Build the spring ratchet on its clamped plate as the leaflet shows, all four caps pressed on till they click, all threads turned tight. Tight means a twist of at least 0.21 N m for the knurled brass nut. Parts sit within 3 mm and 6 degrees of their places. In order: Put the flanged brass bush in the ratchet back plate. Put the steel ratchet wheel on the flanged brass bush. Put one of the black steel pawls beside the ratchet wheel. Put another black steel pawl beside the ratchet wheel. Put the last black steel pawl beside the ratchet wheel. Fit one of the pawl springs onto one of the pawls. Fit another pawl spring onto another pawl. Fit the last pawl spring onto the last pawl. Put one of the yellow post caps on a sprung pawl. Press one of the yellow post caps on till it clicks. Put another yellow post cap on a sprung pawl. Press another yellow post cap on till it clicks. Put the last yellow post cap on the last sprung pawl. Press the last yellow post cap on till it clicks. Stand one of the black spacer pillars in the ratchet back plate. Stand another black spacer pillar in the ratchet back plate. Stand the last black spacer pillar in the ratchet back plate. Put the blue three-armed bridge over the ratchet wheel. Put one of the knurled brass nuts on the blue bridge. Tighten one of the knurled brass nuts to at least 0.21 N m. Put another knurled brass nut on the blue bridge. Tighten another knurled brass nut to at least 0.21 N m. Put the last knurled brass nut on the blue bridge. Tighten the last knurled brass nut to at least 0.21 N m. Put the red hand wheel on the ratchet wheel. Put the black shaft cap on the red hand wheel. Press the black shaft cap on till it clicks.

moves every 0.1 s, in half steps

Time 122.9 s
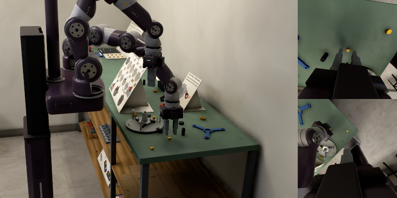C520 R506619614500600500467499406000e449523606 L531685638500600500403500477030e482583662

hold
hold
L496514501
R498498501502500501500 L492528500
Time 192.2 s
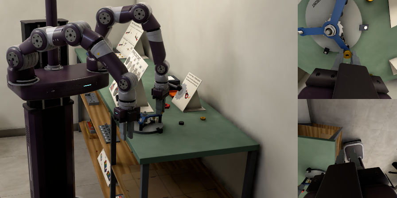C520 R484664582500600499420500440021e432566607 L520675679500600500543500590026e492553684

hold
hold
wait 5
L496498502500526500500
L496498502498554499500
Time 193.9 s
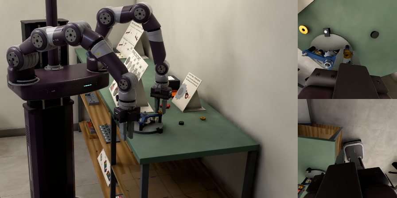C520 R484664582500600499420500440021e432566607 L520676679500600499591500458025e492553684

L496498502501614498500
L494498501503616500500
L494498501503616500500
L494498501501616498500
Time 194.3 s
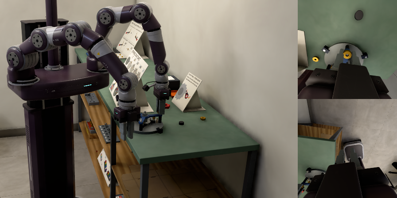C520 R484664582500600499420500440021e432566607 L520676679500600500531500405025e492553684

L494498501503614500500
L496498502503614500500
L496498502503616500500
L495498504503616500500
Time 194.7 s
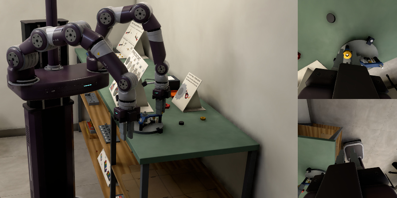C520 R484664582500600499420500440021e432566607 L520676679500600499451500413025e493553684

L495498504503614500500
Re502502497 L495498504503614500500e494504498
L495498504504616498500
L495498504504616498500
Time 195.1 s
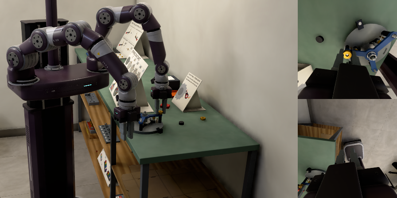C520 R484664582500600499420500440021e433566607 L520676679500600499401500486025e492554684

L496498502503614500500
L496498502501614498500
L496498502501616498500
L496498502501616498500
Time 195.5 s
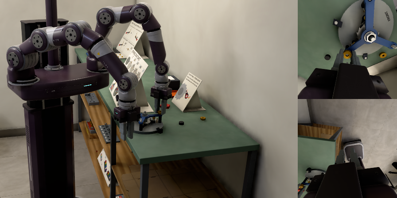C520 R484664582500600499420500440021e433566607 L520676679500600499423500563025e492554684

L496498502502614497500
L496498502502612497500
L496498502501596498500
L496498502501568498510
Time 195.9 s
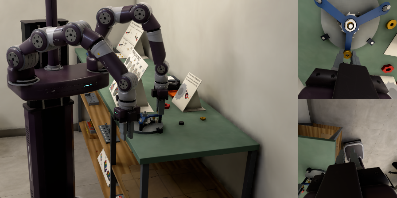C520 R484664582500600499420500440021e433566607 L520676679500600499484501599025e492553684

L496498502501514498509
L496498502500462500500
L499498502500418500500
L500498500500390500500
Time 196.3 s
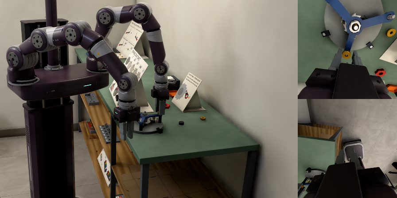C520 R484664582500600499420500440021e433566607 L519676679500600500453500588034e492553684

L498498499498378499500
L497496500497376500500
L497496500497376500500
L497498500499376502500
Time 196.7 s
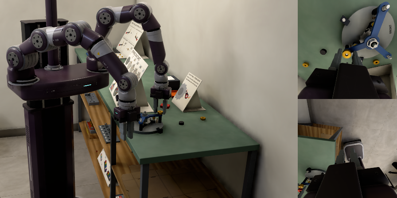C520 R484664582500600499420500440021e433566606 L519676679500600500402500519034e492553684

L497498500500376500500
L497498500500376500500
L497498500498376499500
L497498500497376500500
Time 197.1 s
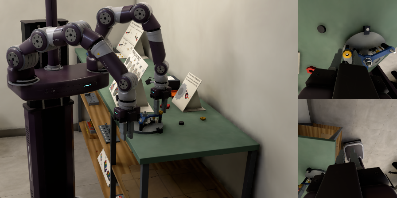C520 R484664582500600499420500440021e433566607 L519676679501600500417501445034e492553684

L497498500497376500500
L497498500499376502500
L497498500500376500500
L497498500498376499500
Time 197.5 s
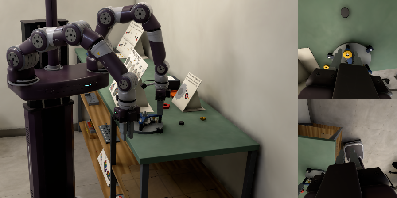C520 R484664582500600499420500440021e433566607 L520676679500600500502500400034e493553684

L497498500498376499500
L497498500497376500500
L497498500497376500500
L497498500497374500500e497502500
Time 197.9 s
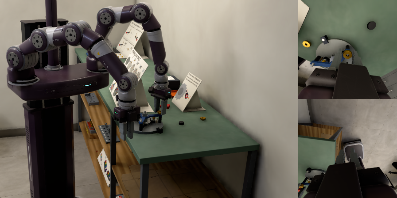C520 R484664582500600499420500440021e433566607 L519676679500600500579500439034e493553684

L497498500500376500500
L497498500500376500500
L498496499498376499500
L497498500498376499500
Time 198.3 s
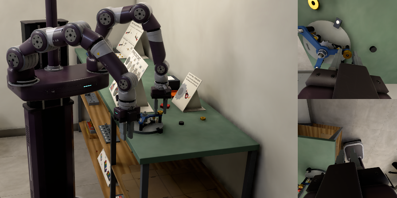C520 R484664582500600499420500440021e432566607 L519676679500600500597500523034e492553684

L497498500498376499500
L497498500497380500485
L497498500498400499500
L497498500500426500500
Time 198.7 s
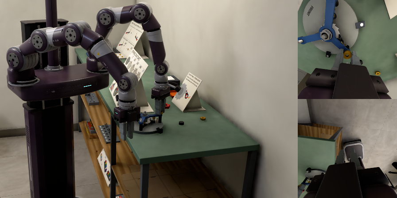C520 R484664582500600499420500440021e432566607 L519676679500600500559500581026e492553684

L497498500500460500500
L499498502500486500500
L499498502500498500490
hold
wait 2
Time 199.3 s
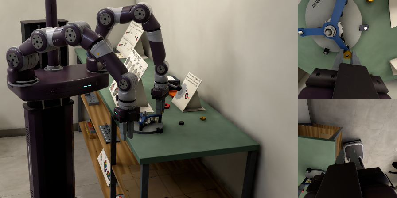C520 R484664582500600499420500440021e432566607 L519676679500600500543500590025e493553684

L500498500500526500500
L500498500500554500500
L500498500501588498500
L500498500501610498500
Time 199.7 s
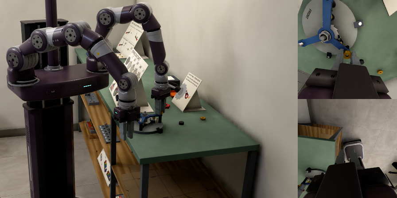C520 R484664582500600499420500440021e432566607 L519676679500600500564500577025e493553684

L500498500501622498500
L500498500501624498500
L498498499501626498500
L498498499502626497500
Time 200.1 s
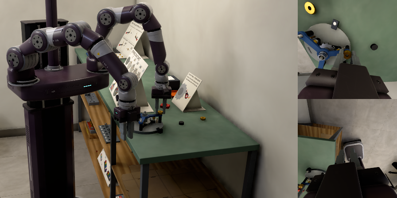C520 R484664582500600499420500440021e432566607 L520676679499600499599500490025e493553684

L498498499502624497500
L497498498501624498500
L496498499500626500500
L496498499501626498500
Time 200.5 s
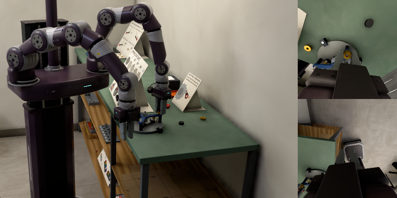C520 R484664582500600499420500440021e432566607 L520676679500600500554500416025e493553684

L496498499501624498500
L494498501503624500500
L494498501503624500500
L494498501503624500500
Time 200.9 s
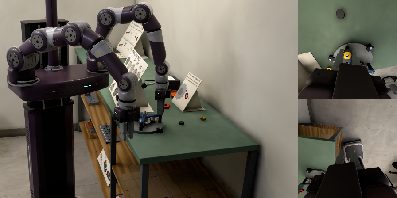C520 R484664582500600499420500440021e432566607 L520676679501600499469500405025e493553684

Re500500500 L496498502503624500500e494504501
L495498504503624500500
L495498504503624500500
L497498505504624498500
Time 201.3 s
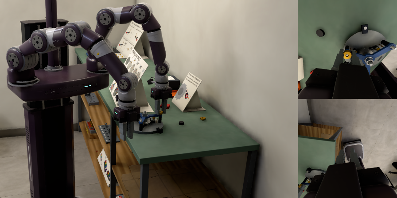C520 R484664582500600499420500440021e432566607 L520676678500600499407499464025e492554684

L497498505504624498500
L497498505504624498500
L498498503501626498500
L499498504501626498500
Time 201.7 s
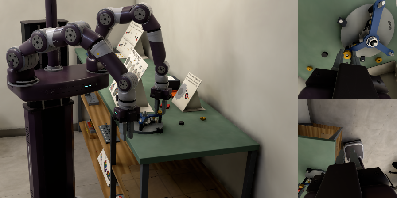C520 R484664582500600499420500440021e432566607 L519676678500600499413500550025e493554684

L499498504501624498500
L499498504502620497500
L500498503502600497500
L500498503501570498510
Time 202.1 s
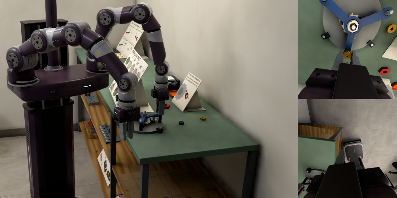C520 R484664582500600499420500440021e433566607 L519676679500600500478500597025e493554684

L500498503501516498509
L499498502501464498500
L497496500500418500500
L496496499498390499500
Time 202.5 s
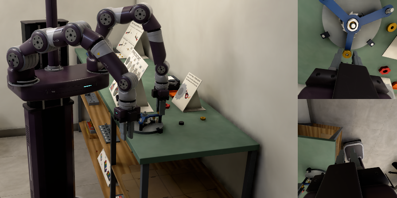C520 R484664582500600499420500440021e433566607 L520676679500600500462500593034e493554684

L497498500498380499500
L497498500500378500500
L497498500499376502500
L497498500498376499500
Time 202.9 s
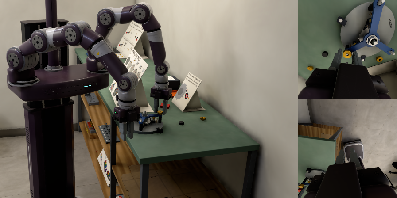C520 R484664582500600499420500440021e432566607 L520676679500600500405500530034e493554684

L497498500498378499500
L497498500500378500500
L497498500499378502500
L498498499497378500500
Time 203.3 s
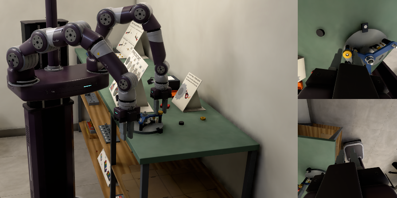C520 R484664582500600499420500440021e432566607 L520676679500600500416500446034e493554684

L498498499498378499500
L497498500498376499500
L497498500497376500500
L497498500497378500500
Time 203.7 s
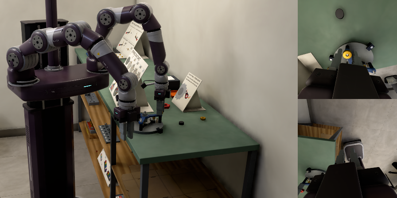C520 R484664582500600499420500440021e432566607 L520676679500600500488500401034e493553684

L497498500499378502500
L497498500500378500500
L497498500500376500500
L497496500498376499500
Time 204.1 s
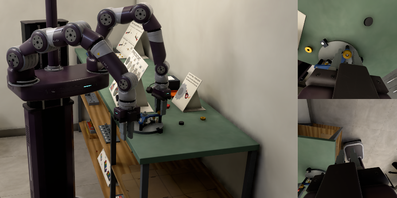C520 R484664582500600499420500440021e432566607 L520676679500600500560500420034e493554684

L497496500498378499500
L497498500498378499500
L497498500497378500500
Re500500500 L497498500497380500485e494504501
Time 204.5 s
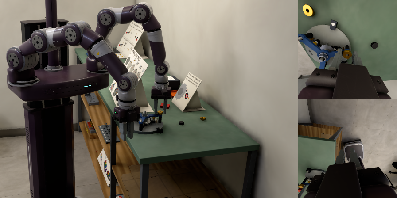C520 R484664582500600499420500440021e432566607 L520676679500600500600500506034e493553684

L497498500500400500500
L497498500500428500500
L497498500500460500500
hold
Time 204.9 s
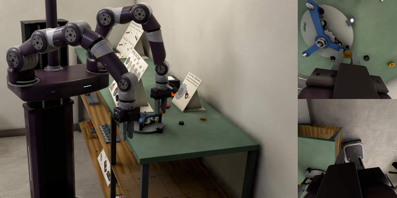C520 R484664582500600499420500440021e433566607 L520676679500600500582500558026e492554684

hold
L499498502500500500490
hold
hold
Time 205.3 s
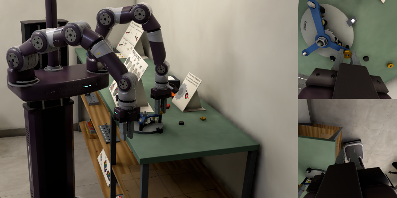C520 R484664582500600499420500440021e433566607 L520676679500600500581500558025e493554684

hold
L497498500501526498500
L497498500501554498500
L497498500501586498500
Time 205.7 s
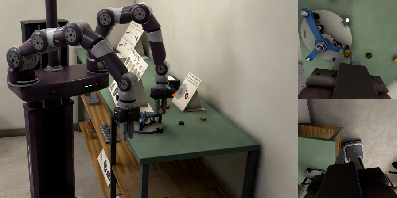C520 R484664582500600499420500440021e433566607 L520676679500600500593500536025e492554684

L497498500501608498500
L497498500501620498500
L497498500501624498500
L497498500501624498500
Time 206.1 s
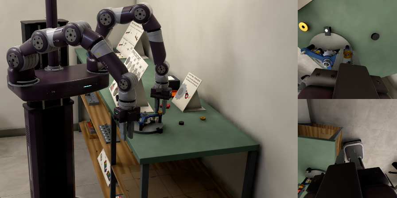C520 R484664582500600499420500440021e433566607 L520676679500600500588500453025e493554684

L497498500501624498500
L497498500501624498500
L497498500501622498500
L497498500501622498500
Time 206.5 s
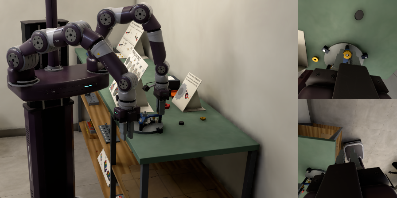C520 R484664582500600499420500440021e433566607 L520676679500600499521499402025e493554684

L497498500503624500500
L496498502503624500500
L496498502503624500500
L496498502501622498500
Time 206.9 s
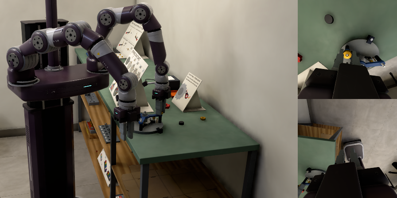C520 R484664582500600499420500440021e432566607 L520676679500600499437499422025e493554684

L496498502501622498500
L496498502502624497500
L496498502504624498500
L497498500503626500500
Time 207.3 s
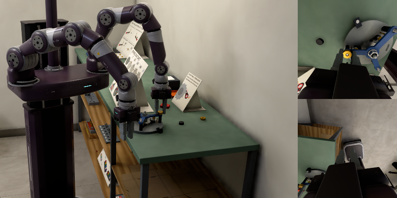C520 R484664582500600499420500440021e433566607 L520676679500600500400500497028e493554684

L498498499503622500490
L497498500501602498490
L497498500501576498490
L497498500500542500500
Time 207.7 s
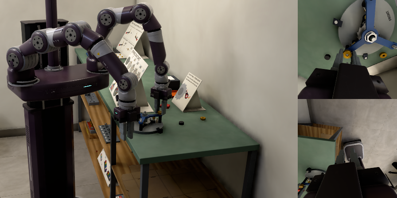C520 R484664582500600499420500440021e433566607 L520676679500600500418500558027e493553684

L497498500500518500500
hold
hold
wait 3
L497498500500500500510
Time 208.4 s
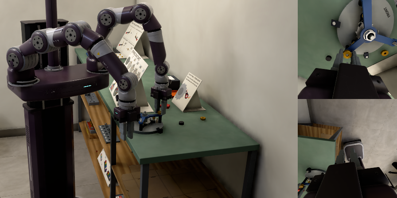C520 R484664582500600499420500440021e433566607 L520676679500600500420500561027e493554684

L497498500500500500507
hold
L500498500
L500494500
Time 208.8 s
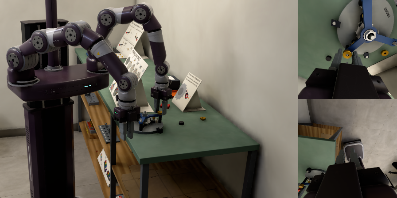C520 R484664582500600499420500440021e433566607 L520676679500600500420500561034e493554684

L502472501501492498500
L507452505501478498510
L522462511498448499500
L536488516497422500500
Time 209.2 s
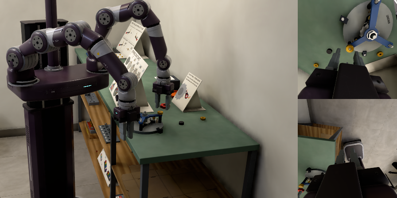C520 R484664582500600499420500440021e433566607 L523670680501600500408501538044e491549685

L546506518499408502500
L549508518500404500500
L546506518500402500500
L543504519498404499500
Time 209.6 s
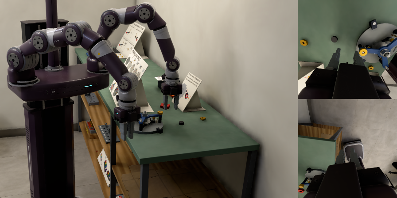C520 R484664582500600499420500440021e433566607 L533672684499600500404499471044e497553687

L543504519500404497500
L545506520500404500500
L546506518500404500500
L546506518498404499500
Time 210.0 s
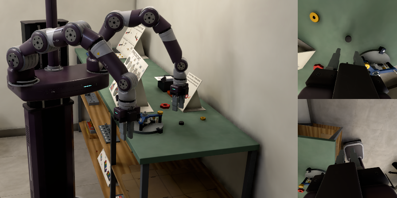C520 R484664582500600499420500440021e432566607 L543673688499600500445500417044e502558690

L546504518500404497500
L546504518500402497500
L544504517498402499500
L544506517498404499500
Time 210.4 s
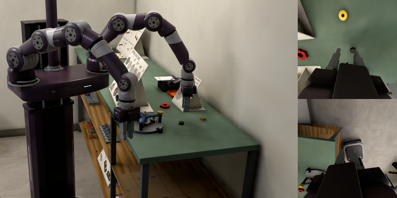C520 R484664582500600499420500440021e432566607 L553675691500600500511500401044e507563692

L546506518500404500500
L546506518501404498500
L545506520500404497500
L545506520500404497500
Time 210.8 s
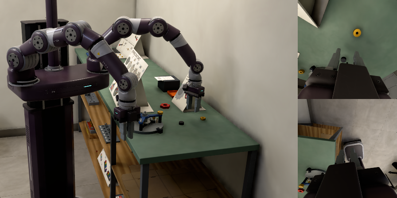C520 R484664582500600499420500440021e432566607 L564677695500600500572500431044e512570694

L546504518498402499500
L544504517498404499500
L544504517500404497500
L542508517500410497500
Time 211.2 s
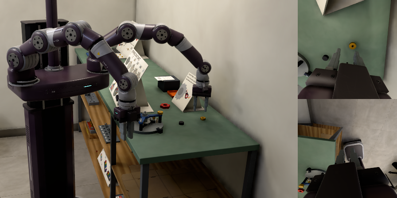C520 R484664582500600499420500440021e432566606 L573678699500600500600500492044e516578696

L532516513500430497500
L520524510500452500500
L509524504500474500500
L502518501
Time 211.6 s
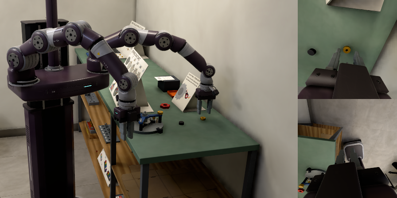C520 R484664582500600499420500440021e432566606 L578683700499600500597501523044e519587697

hold
L497500500
hold
hold
L496514499
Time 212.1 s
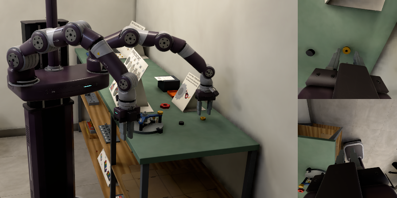C520 R484664582500600499420500440021e432566606 L578684700500600500597500523044e520588697

L493530495
L493532495
L497522498500500497500
L497510500
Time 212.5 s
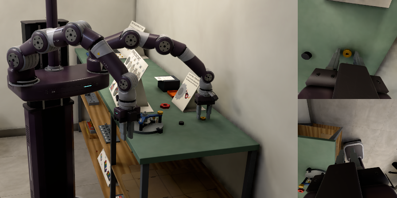C520 R484664582500600499420500440021e432566606 L577690700500600500597500523044e520592697

L496502502500500500479
L497498500500500500500
hold
L497498500
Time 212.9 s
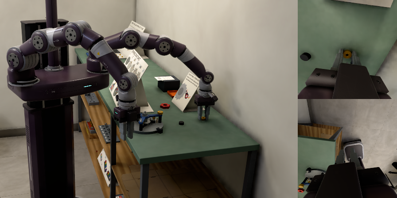C520 R484664582500600499420500440021e432566606 L577691700500600500597500523027e520592697

L496494499
L486476492500500500494
L474456481
L446452459500502500500
